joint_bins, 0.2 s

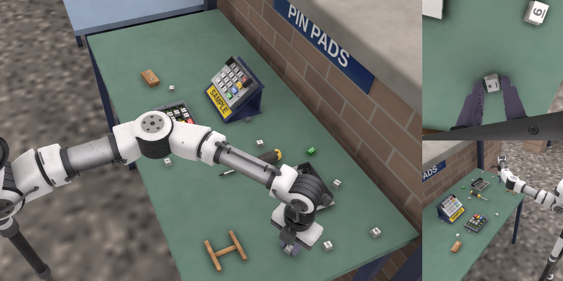R joints -15 95 97 59 -98 -86 -78, 881 -173 25, 1 -1 -100, 56 -83 2, 24. Torso joints 631. Base. Camera 572 -576 913, 16 66 -73, 97 -23 1

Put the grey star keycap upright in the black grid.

128 128 128 128 128 128 128 56 128 128 128 128
